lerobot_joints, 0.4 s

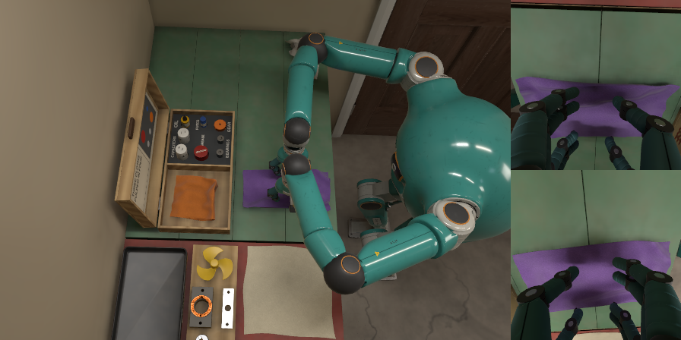R joints 118 44 -72 102 93 -90 -94, 471 0 804, -1 4 -100, -100 2 1, 48, tips 0 -33 145, 12 32 147, -12 32 147. L joints 127 60 -87 111 -79 79 75, 477 88 806, -1 -4 -100, 100 -2 -1, 48, tips 0 33 146, 12 -32 147, -12 -32 147. Torso joints 312. Base. Camera 620 637 2126, -3 -44 -90, -100 -1 4
{"right_j1.pos": 117.9, "right_j2.pos": 43.8, "right_j3.pos": -71.8, "right_j4.pos": 102.3, "right_j5.pos": 93.3, "right_j6.pos": -89.9, "right_j7.pos": -94.2, "right_grip.pos": 38, "right_thumb_x.pos": 0.0, "right_thumb_y.pos": -33.1, "right_thumb_z.pos": 145.5, "right_index_x.pos": 11.5, "right_index_y.pos": 31.6, "right_index_z.pos": 146.8, "right_middle_x.pos": -11.5, "right_middle_y.pos": 32.2, "right_middle_z.pos": 147.0, "left_j1.pos": 126.8, "left_j2.pos": 60.4, "left_j3.pos": -87.0, "left_j4.pos": 110.6, "left_j5.pos": -78.9, "left_j6.pos": 78.6, "left_j7.pos": 75.2, "left_grip.pos": 38, "left_thumb_x.pos": 0.0, "left_thumb_y.pos": 33.0, "left_thumb_z.pos": 145.9, "left_index_x.pos": 11.5, "left_index_y.pos": -31.7, "left_index_z.pos": 147.0, "left_middle_x.pos": -11.5, "left_middle_y.pos": -31.7, "left_middle_z.pos": 147.0, "t1.pos": 312.3, "forward.pos": 0.0, "left.pos": 0.0, "turn_left.pos": 0.0}

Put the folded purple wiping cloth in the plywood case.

{"right_j1.pos": 117.6, "right_j2.pos": 43.6, "right_j3.pos": -72.0, "right_j4.pos": 102.1, "right_j5.pos": 93.0, "right_j6.pos": -89.7, "right_j7.pos": -94.9, "right_grip.pos": 38, "right_thumb_x.pos": 0.0, "right_thumb_y.pos": -33.4, "right_thumb_z.pos": 145.5, "right_index_x.pos": 11.5, "right_index_y.pos": 32.4, "right_index_z.pos": 146.8, "right_middle_x.pos": -11.5, "right_middle_y.pos": 32.5, "right_middle_z.pos": 147.0, "left_j1.pos": 126.4, "left_j2.pos": 60.3, "left_j3.pos": -87.2, "left_j4.pos": 110.9, "left_j5.pos": -79.4, "left_j6.pos": 78.2, "left_j7.pos": 76.0, "left_grip.pos": 38, "left_thumb_x.pos": 0.0, "left_thumb_y.pos": 32.4, "left_thumb_z.pos": 145.9, "left_index_x.pos": 11.5, "left_index_y.pos": -31.5, "left_index_z.pos": 147.0, "left_middle_x.pos": -11.5, "left_middle_y.pos": -31.4, "left_middle_z.pos": 147.0, "t1.pos": 312.4, "forward.pos": 0.2, "left.pos": 0.1, "turn_left.pos": 0.0}
